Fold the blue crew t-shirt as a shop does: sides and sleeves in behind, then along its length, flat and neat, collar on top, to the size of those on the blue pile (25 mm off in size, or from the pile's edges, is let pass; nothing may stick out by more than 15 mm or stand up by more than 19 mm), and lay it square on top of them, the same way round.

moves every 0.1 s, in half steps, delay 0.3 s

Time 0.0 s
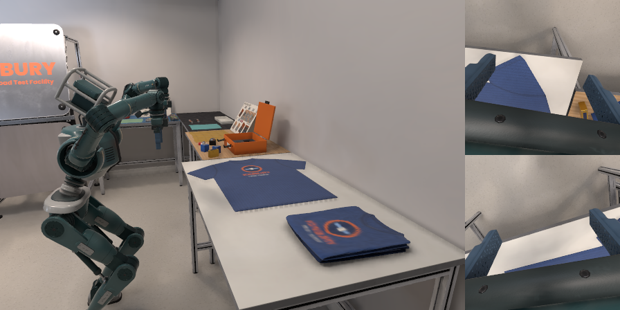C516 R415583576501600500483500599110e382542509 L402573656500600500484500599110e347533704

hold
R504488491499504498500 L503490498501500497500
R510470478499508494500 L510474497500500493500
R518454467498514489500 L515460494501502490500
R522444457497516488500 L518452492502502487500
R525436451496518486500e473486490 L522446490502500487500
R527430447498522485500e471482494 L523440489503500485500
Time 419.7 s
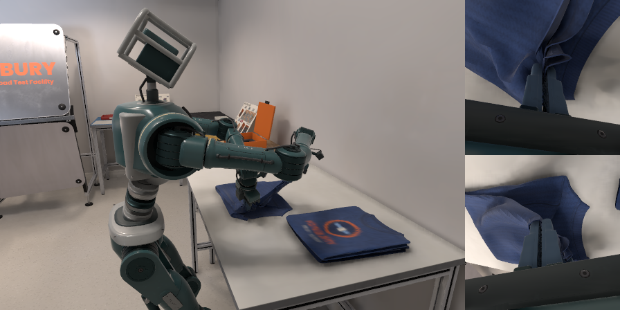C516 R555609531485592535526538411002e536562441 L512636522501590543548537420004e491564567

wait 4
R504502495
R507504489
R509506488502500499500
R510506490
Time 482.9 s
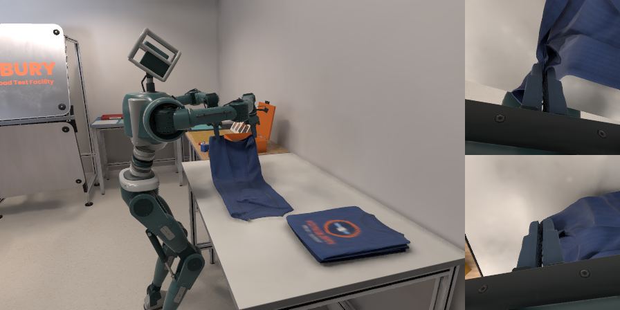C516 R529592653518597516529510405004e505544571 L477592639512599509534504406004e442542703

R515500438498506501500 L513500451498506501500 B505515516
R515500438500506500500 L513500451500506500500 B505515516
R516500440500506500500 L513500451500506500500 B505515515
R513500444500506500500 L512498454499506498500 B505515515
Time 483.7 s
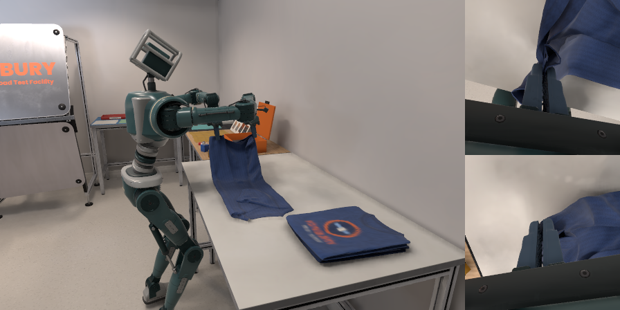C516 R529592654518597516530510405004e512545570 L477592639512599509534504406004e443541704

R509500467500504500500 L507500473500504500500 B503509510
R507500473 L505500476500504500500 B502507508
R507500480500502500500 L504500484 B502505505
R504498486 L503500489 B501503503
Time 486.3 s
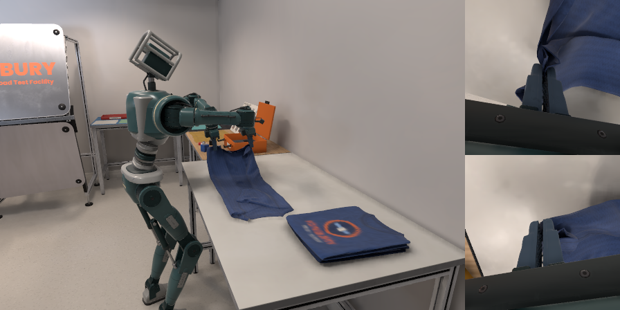C516 R526612670519596521531515406004e512556582 L472612654509598518530514406004e437549712

R493540527 L491540528
R493540527503500501500 L492540526
R493538527 L493538527
R493536527 L492536526
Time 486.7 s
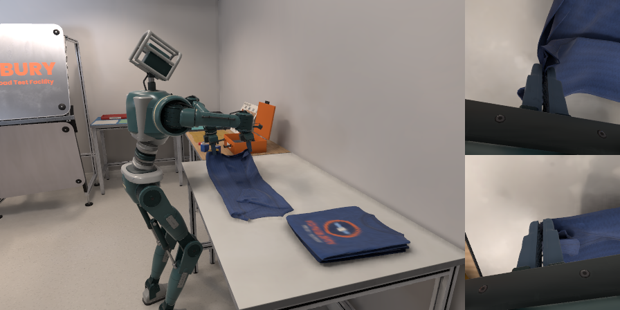C516 R524619675519596523531516406004e511559587 L471619659509598518530514406004e435553716

R493532525 L492532526
R492528523503500501500 L492528523
R494524522 L492524523
R495520524500500500500 L494522522
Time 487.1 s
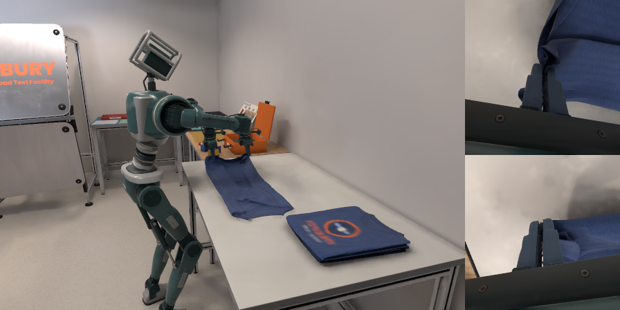C516 R523628681519595523531517406004e508565594 L469628665509598518530514406004e430557721

R494520522 L494520522
R493520520499500498500 L493520520497500499500
R495518519499500498500 L493518520
R495516519497500499500 L493516520497500499500
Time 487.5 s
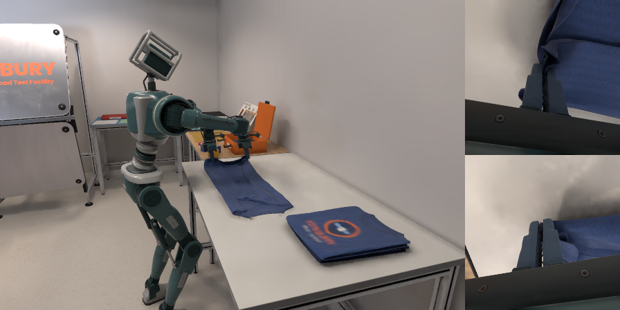C516 R521633686518596523531517406004e505567599 L467634670509598518530514406004e427560724

R493516520497500499500 L493516520495502499500
R495516519496500498500 L494516517495502499500
R496514516496502498500 L494514517495500499500
R496510516496502500500 L496510516495500499500
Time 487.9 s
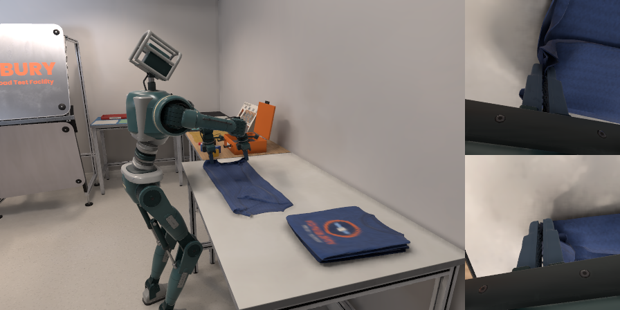C516 R520637690519596522531515406004e503569603 L466637674510598515530512405004e424561726

R496508516495500499500 L495508515495500499500
R495506515496500498500 L496506514495500499500
R498504508 L498504508
hold
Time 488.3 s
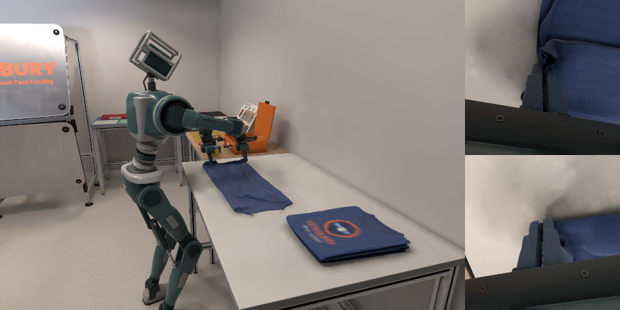C516 R519639693520596518530512405004e500570609 L465639678511599511530507405004e419562730

R501500502500500500500
hold
hold
hold
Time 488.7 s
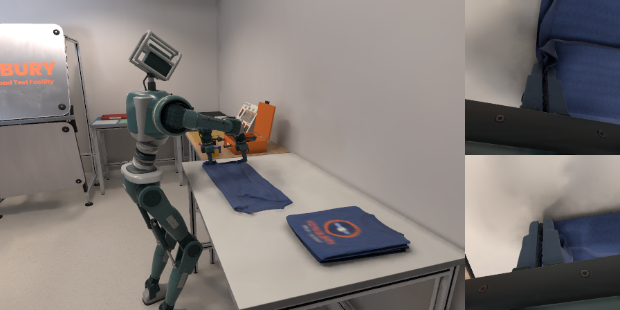C516 R519640695521596517530510405004e498570613 L464640679512599509530505405004e416563732

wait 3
R500500500500500500514
R500502500
hold
R500502500
R500502500
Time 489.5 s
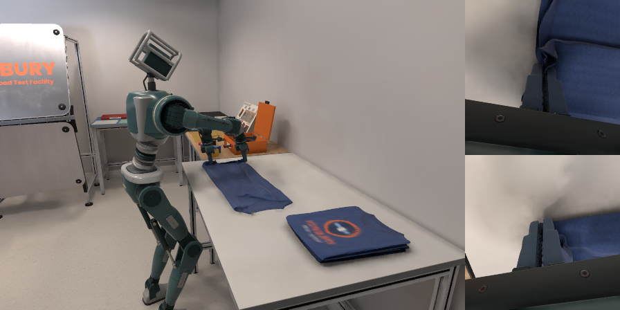C516 R519640695521596517530510405009e497570613 L464640679512599509530505405004e416563732

R499502503
R499500505
R497500511503500501500
R494500517504500500500
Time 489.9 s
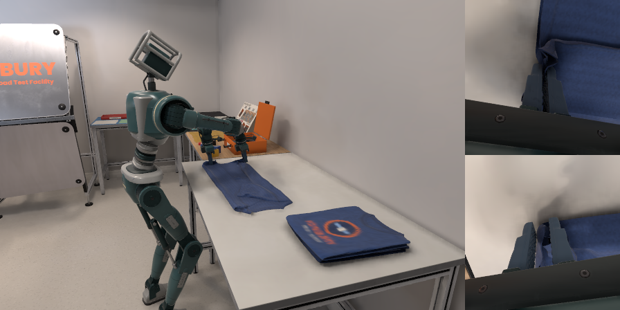C516 R519640695521596517530510405018e497570613 L464640679512599509530505405004e416563732

R492500523504500500500
R492500526504500500500
R492500526506500499500
R494500522
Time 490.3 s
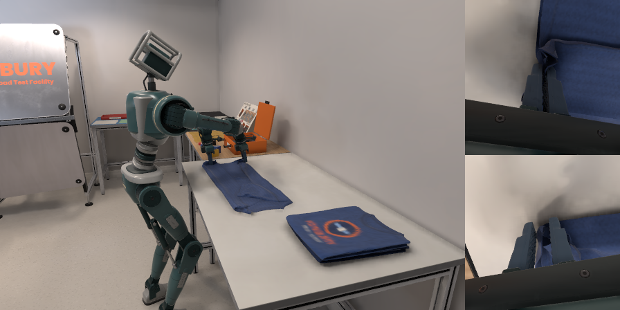C516 R518641698521596519530512406018e495571615 L464640679512599509530505405004e416563732

R496498516503500501500
R494494513
R495488507
R493480504498500501500
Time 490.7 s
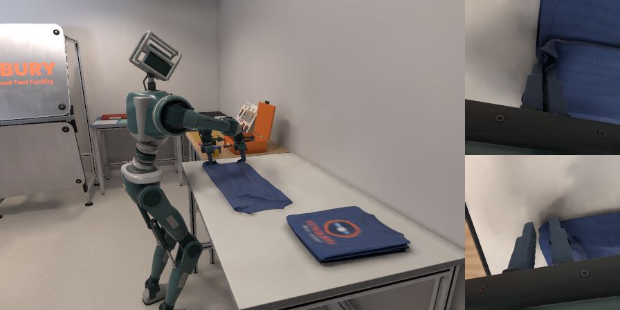C516 R516640703521595522530515406018e493571618 L464640679512599509530505405004e416563732

R491474501
R488472500497498502500
R489472497498500504500
R488474495496500505500
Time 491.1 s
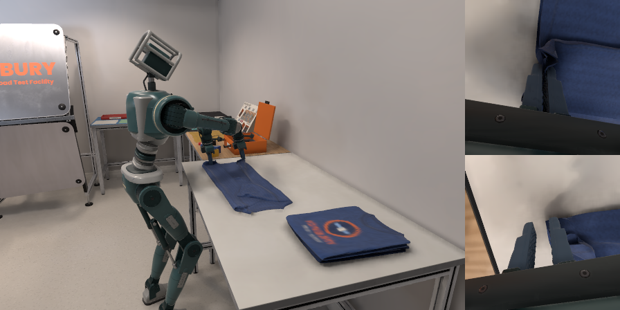C516 R515637705520596522530515406018e493569619 L464640679512599509530505405004e416563732

R489478493493500504500
R487480489493500504500
R485480483492500507500
R487480478491500508500
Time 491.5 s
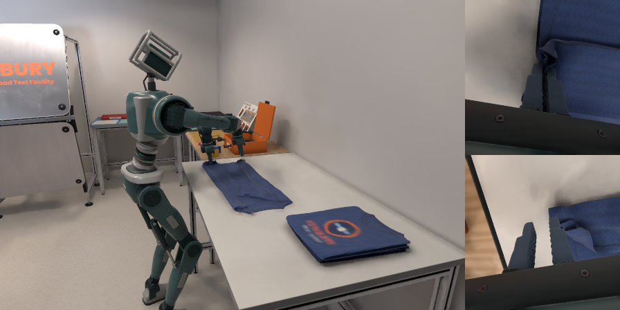C516 R512632704518596520530514406018e494567619 L464640679512599509530505405004e416563732

R485480479491500508500
R483480475492500509500
R484482472489500509500
R490490483
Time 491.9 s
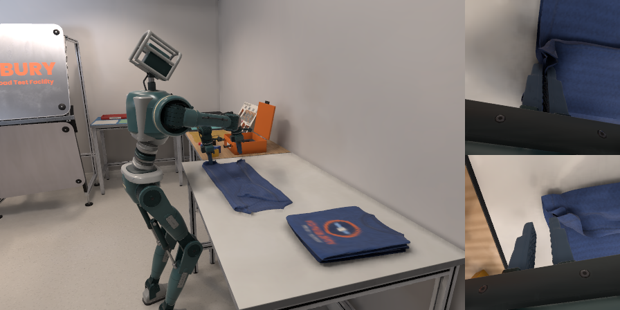C516 R510628701514598514530509405018e495564618 L464640679512599509530505405004e416563732

R495496496
hold
hold
R502504499498494501520
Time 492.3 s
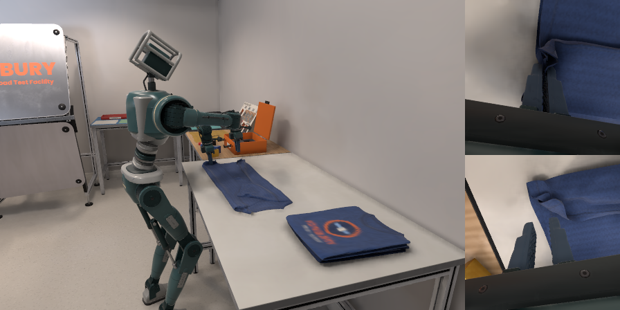C516 R506624696509599508529505405018e497563617 L464640679512599509530505405004e416563732

R502506499498486501500
R503508498497480499500
R505510497497476499500
R505512497496472500500
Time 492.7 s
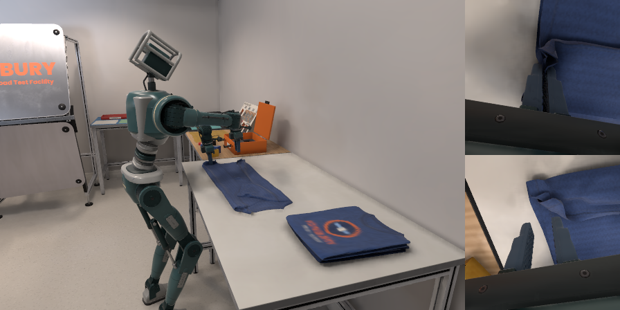C516 R506625696508599507534504406033e497563617 L464640679512599509530505405004e416563732

R505512497495468499500
R506514499496466498500
R506514499497466499500
R507514496496466500500
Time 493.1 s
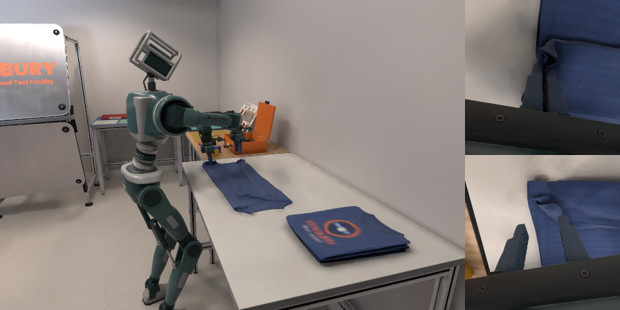C516 R507627695507600506550502413038e496563617 L464640679512599509530505405004e416563732

R507514496495466499500
R505514497495466499500
R505512497496468500500
R503510498497472499500
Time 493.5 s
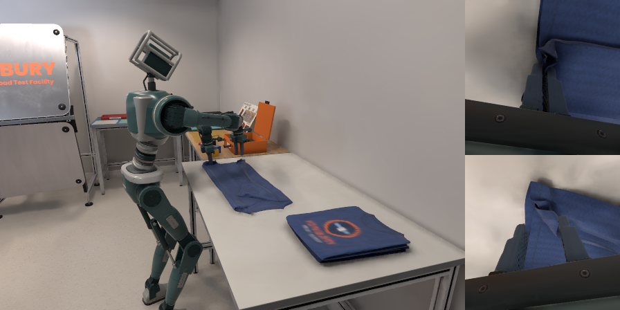C516 R509630694507600504571498429038e496564618 L464640679512599509530505405004e416563732

R505510497497474499500
R503508498498478501500
R503506498498484501500
R502504499498490501500
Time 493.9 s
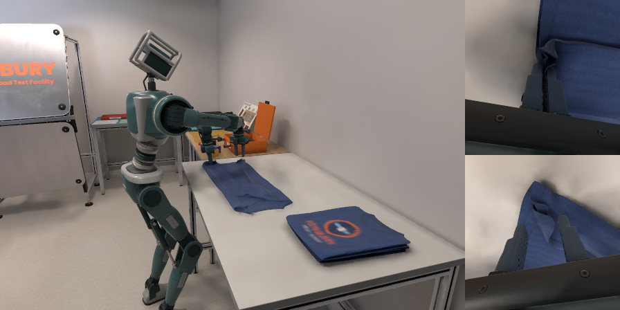C516 R510632694506600503585496448038e495565619 L464640679512599509530505405004e416563732

hold
R500500500
hold
hold
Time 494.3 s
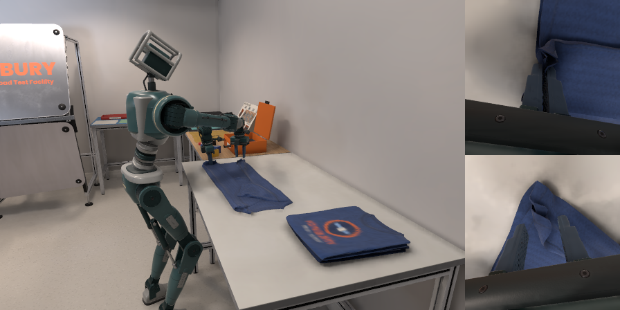C516 R510633693505600502590496457038e494566619 L464640679512599509530505405004e416563732

hold
R500504500
R500510500
R500514500499500503500
R500516500
R498518501499500503500
R498520501498500504500
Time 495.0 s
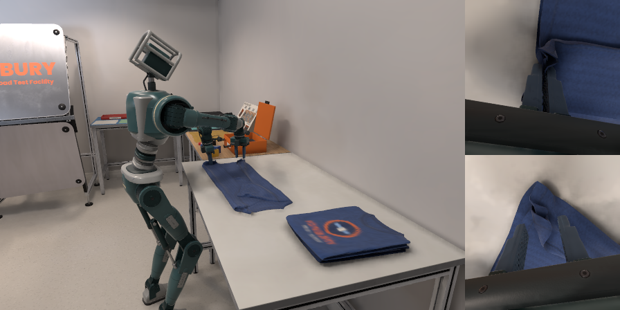C516 R510635693505600502590496457038e494566620 L464640679512599509530505405004e416563732

R500518500499500505500
R500518500
R500516500499500503500
R500512500
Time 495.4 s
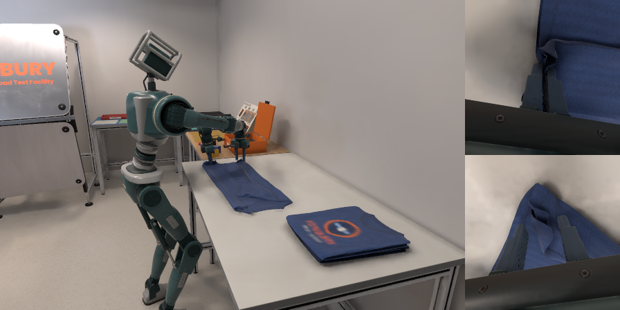C516 R510639693502600500590498457038e492568621 L464640679512599509530505405004e416563732

hold
hold
hold
hold
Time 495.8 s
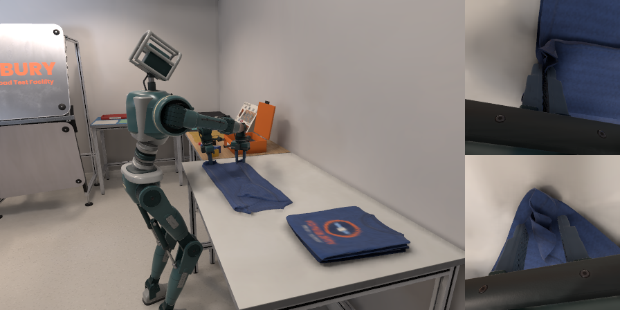C516 R510642693500600500590500457038e489570623 L464640679512599509530505405004e416563732

hold
R502500499
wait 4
R498500501500500500497
hold
R497500502500500500497
R495500503
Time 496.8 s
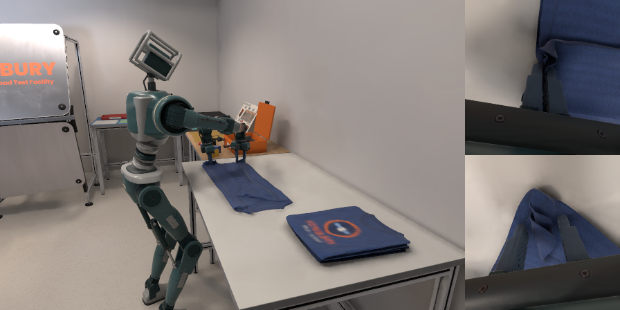C516 R510642693500600500590500457035e490570623 L464640679512599509530505405004e416563732

R495500503500500500497
R495500503
R495500503500500500497
R492500502
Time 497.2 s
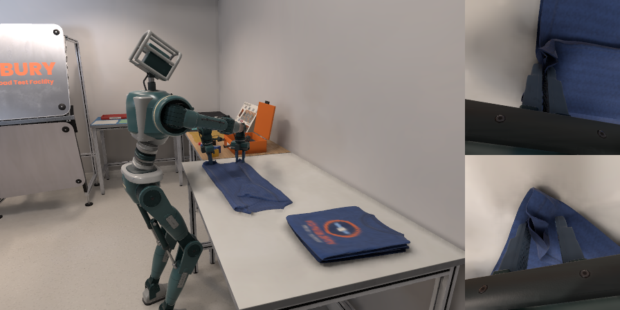C516 R510642694500600500590500457029e489570623 L464640679512599509530505405004e416563732

R494500501500500500497
R497500502
R497500502500500500497
R497500502
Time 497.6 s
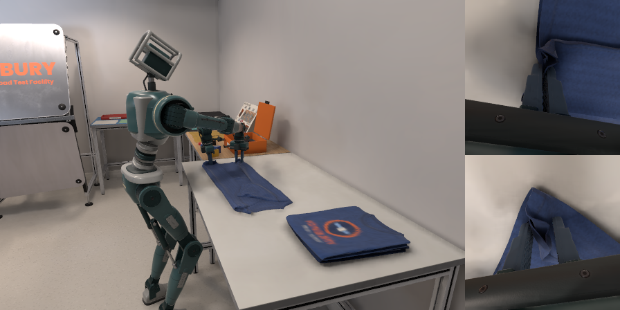C516 R508642694500600500590500457023e489570623 L464640679512599509530505405004e416563732

R498500501500500500497
hold
R500500500501500502497
hold
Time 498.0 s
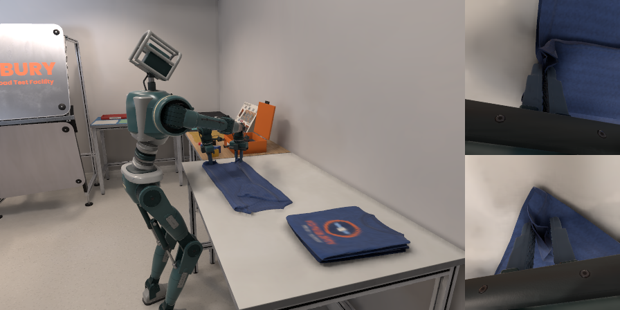C516 R508642695500600500590500457017e489570623 L464640679512599509530505405004e416563732

R500500500500500500497
hold
R498500501500500500497
R500500500500500500494
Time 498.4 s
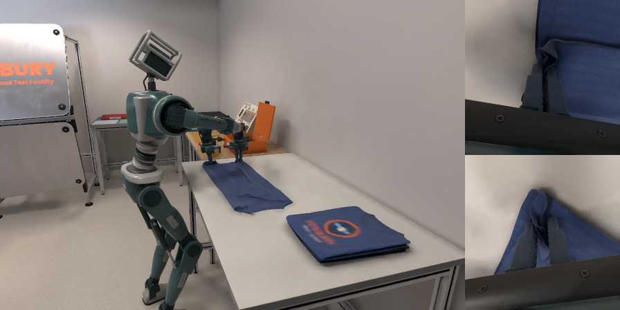C516 R508642695500600500590500457012e489570623 L464640679512599509530505405004e416563732

hold
hold
hold
hold
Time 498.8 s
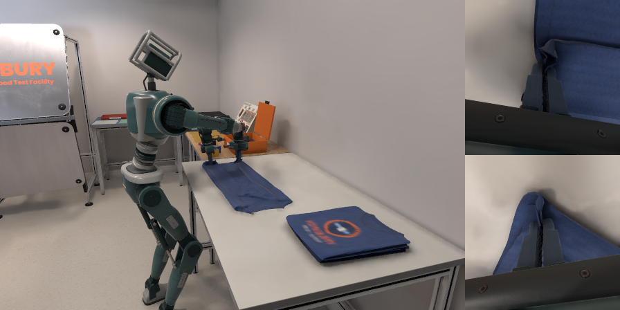C516 R508641695500600500590500457004e489570623 L464640679512599509530505405004e416563732

hold
R500490500500502500500
R498480501501504502500
R498476501499504503500
R497480499499504503500
R496486500499504503500
R496490500498504504500
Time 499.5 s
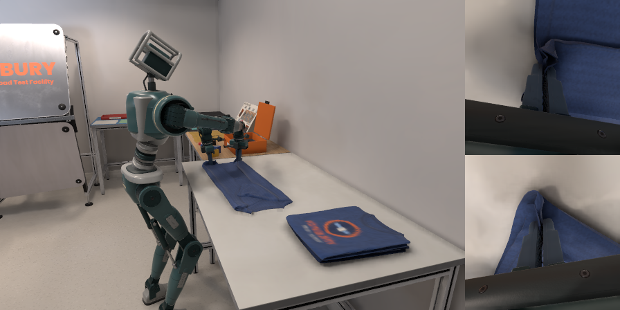C516 R508638695499600500589501455004e490568623 L464640679512599509530505405004e416563732

R494494501498504504500
R493498500500504504500
R493500500501504506500
R490500499501504506500
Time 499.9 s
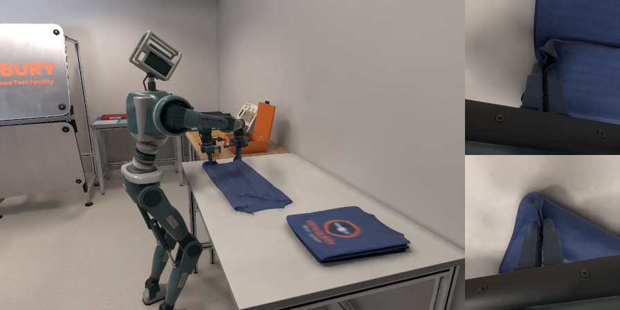C516 R506636695497600499588502452004e490567623 L464640679512599509530505405004e416563732

R488500500501504506500
R487500498501504506500
R487502498502504508500
R487502498502502508500
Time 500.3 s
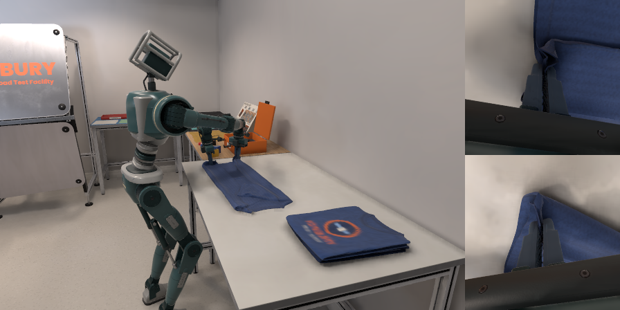C516 R505636694493600500586506450004e490568623 L464640679512599509530505405004e416563732

R490500499501502506500
R496500500
hold
hold
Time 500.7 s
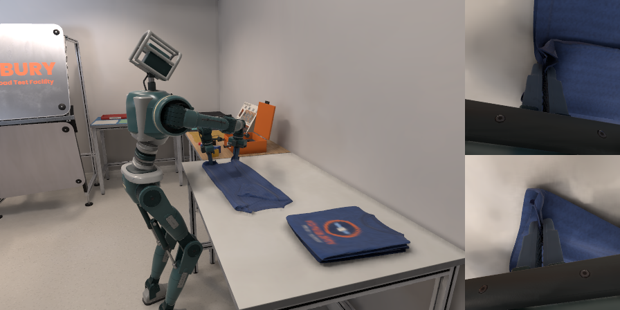C516 R502636694487599501585512448004e492569621 L464640679512599509530505405004e416563732

hold
R501494502501500497500
R503490501
R505486501501500495500
R505482501503500494500
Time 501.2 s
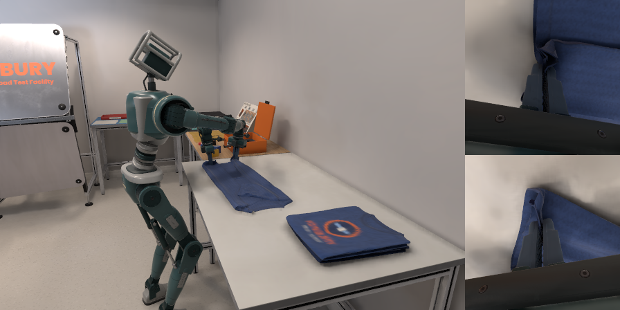C516 R502635694488599502585511448004e492569621 L464640679512599509530505405004e416563732

R508480502502500492500
R508480502502500492500
R506480503503500494500
R505480501501500495500
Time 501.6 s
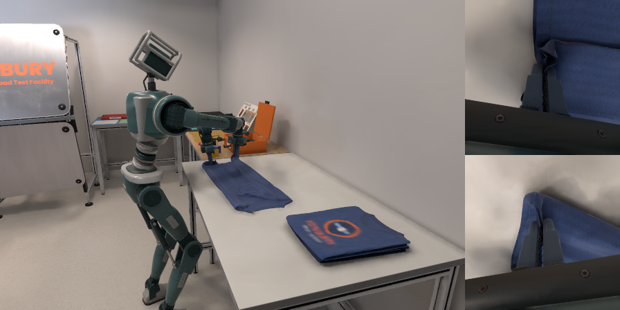C516 R503632694492600503585508448004e494567619 L464640679512599509530505405004e416563732

R505484501501500495500
R505488501501500495500
R503494501
hold
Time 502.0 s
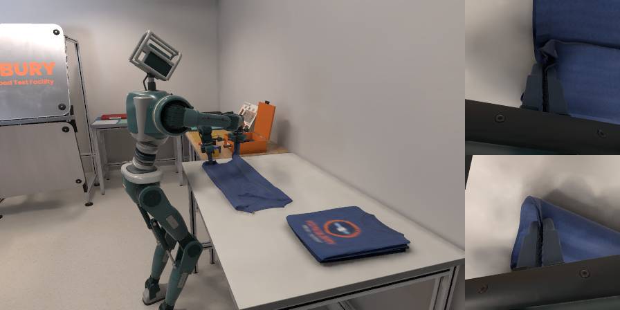C516 R504628695497600504585505448004e495565618 L464640679512599509530505405004e416563732

hold
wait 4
R511500503501498495500
R525500507502494492500
R529502506503494489500
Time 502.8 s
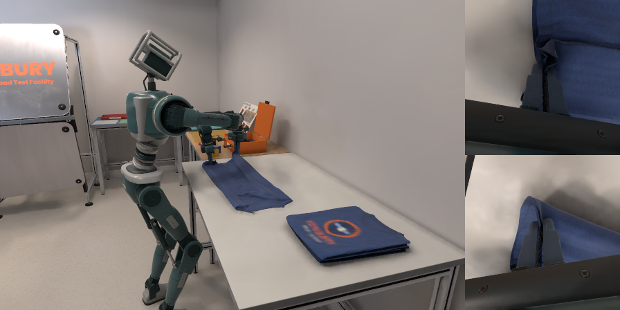C516 R505627695499600505586504448004e496564618 L464640679512599509530505405004e416563732

R527502507503494489500
R527502507503494489500
R526502506504494491500
R525504507504494491500
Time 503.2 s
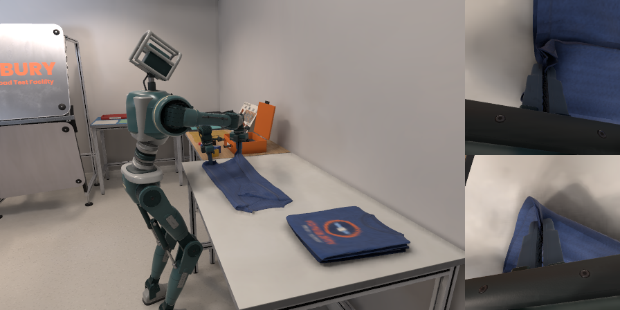C516 R510627696506600507588498452004e495563619 L464640679512599509530505405004e416563732

R525504507501494490500
R522506506501494490500
R522506506504494491500
R524506505504494491500
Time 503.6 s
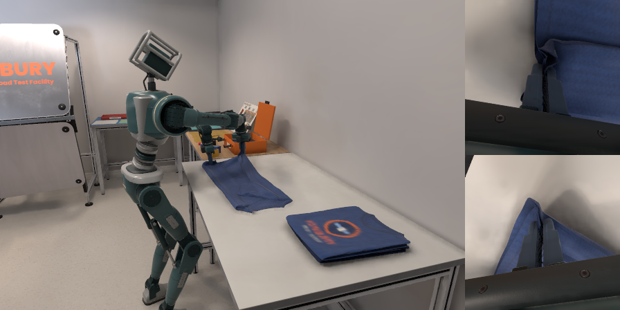C516 R515628697511599509589494456004e495563619 L464640679512599509530505405004e416563732

R521506504502494492500
R519508505502496492500
R519510505502496492500
R519512505502496492500
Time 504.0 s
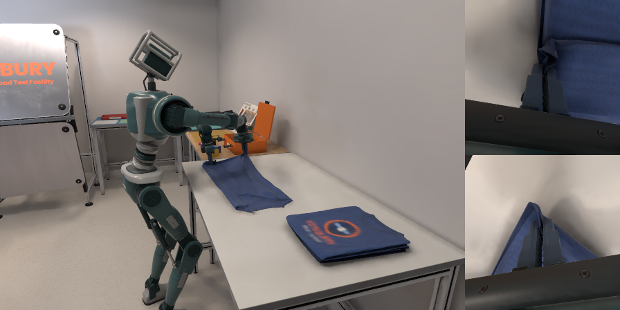C516 R520629699517598511591488460004e494563620 L464640679512599509530505405004e416563732

R517512506505494493500
R516510504505494493500
R515510503503496494500
R511508503501498495500
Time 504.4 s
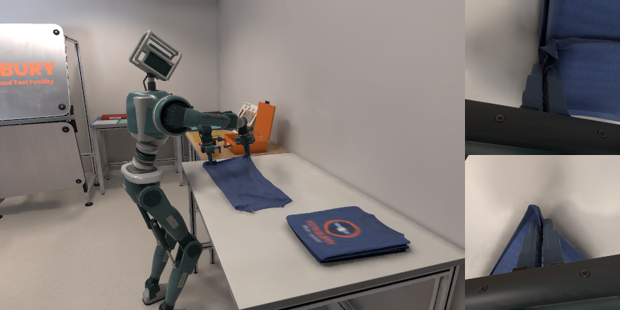C516 R524631700523596514591484463004e494564620 L464640679512599509530505405004e416563732

L498500501
hold
hold
hold
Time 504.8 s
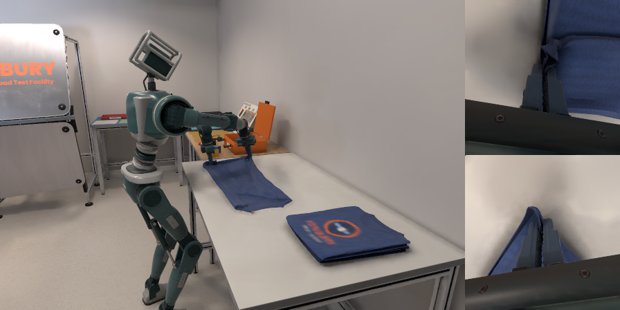C516 R526633700526595516592481465005e494566620 L465640679512599509530505405004e416563732

hold
R495498499
R486500496
R484500496
R483500494498502501500
R481502495
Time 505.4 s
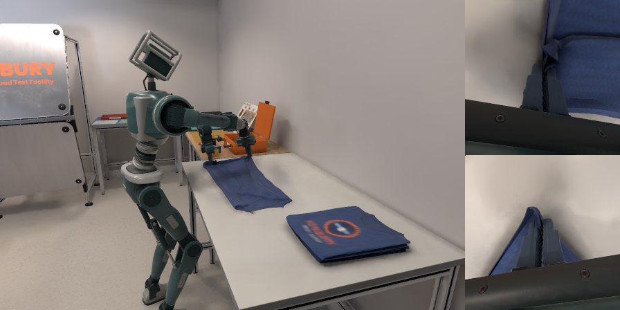C516 R526633700526595516592481465005e494566620 L465640679512599509530505405004e416563732

R479502496498500501500
R479502496
R479502496497500502500
R478502494
